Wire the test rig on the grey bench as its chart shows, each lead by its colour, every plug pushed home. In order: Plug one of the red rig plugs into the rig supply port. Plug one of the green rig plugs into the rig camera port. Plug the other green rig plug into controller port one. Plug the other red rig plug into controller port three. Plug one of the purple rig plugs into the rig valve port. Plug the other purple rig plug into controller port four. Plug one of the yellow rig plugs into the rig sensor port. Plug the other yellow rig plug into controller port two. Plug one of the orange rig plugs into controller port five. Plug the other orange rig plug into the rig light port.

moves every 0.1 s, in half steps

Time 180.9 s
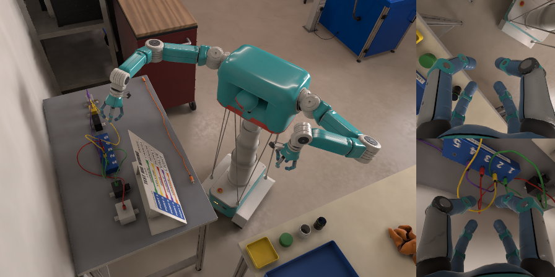C552 R405791509473590465520469407038t500474623i526500623m500526623r474500623e449754593 L604787446488599501438492578039t500526623i526500623m500474623r474500623e680753445

R513500605520478485500
R513506605522478486500
R513504605524478487500
R513504605524478487500
R513504605523478489500
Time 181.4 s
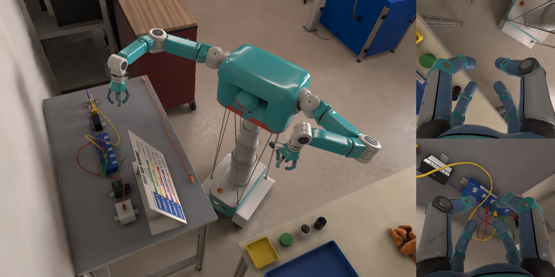C552 R408793538491598480537485408038t500474623i526500623m500526623r474500623e452750609 L604787446488599501438492578039t500526623i526500623m500474623r474500623e680753445

R513504605522478490500
R516504604524478491500
R516504604526478492500
R513504605526478492500
R513504605525478494500
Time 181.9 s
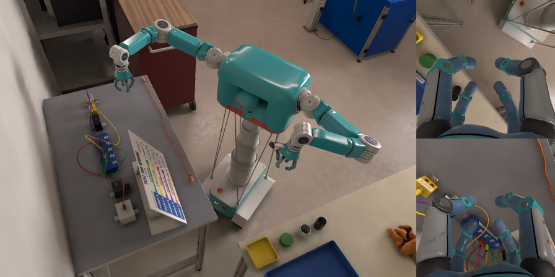C552 R412795566500600501555501416038t500474623i526500623m500526623r474500623e457745623 L604787446488599501438492578039t500526623i526500623m500474623r474500623e680753445

R516506604524478496500
R516504604526478497500
R516504604528478497500
R514506603527478499500
R516510604524476500500
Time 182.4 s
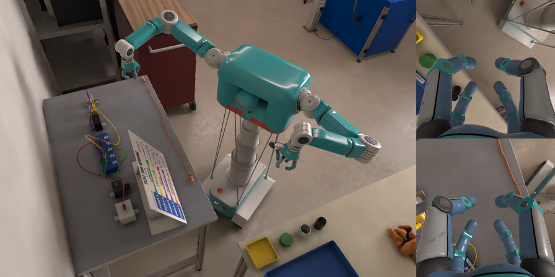C552 R416797594500597525571518432038t500474623i526500623m500526623r474500623e465738634 L604787446488599501438492578039t500526623i526500623m500474623r474500623e680753445

R516518602526476501500
R515526600528476502500e535476529
R514540593527476504500e530482525
R514552588524478505500
R515564582524478505500
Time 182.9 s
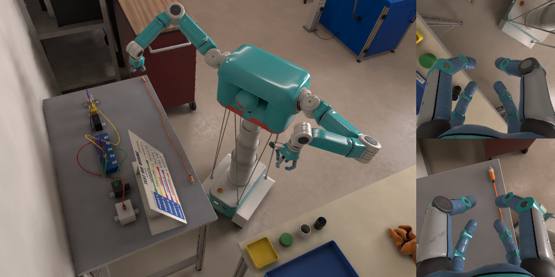C552 R419807621489588546583534455038t500474623i526500623m500526623r474500623e474731642 L604787446488599501438492578039t500526623i526500623m500474623r474500623e680753445

R515572573523478506500
R512580565523478506500
R511582558521480507500
R509568546516484508500
R508548535511488505500
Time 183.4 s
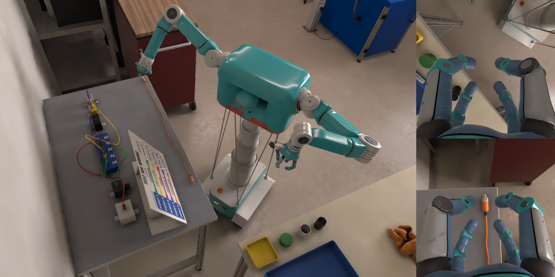C552 R422827638474576559586546478038t500474623i526500623m500526623r474500623e472734640 L604787446488599501438492578039t500526623i526500623m500474623r474500623e680753445

R505524518505494503500
R502506505502498501500
hold
hold
R495512506
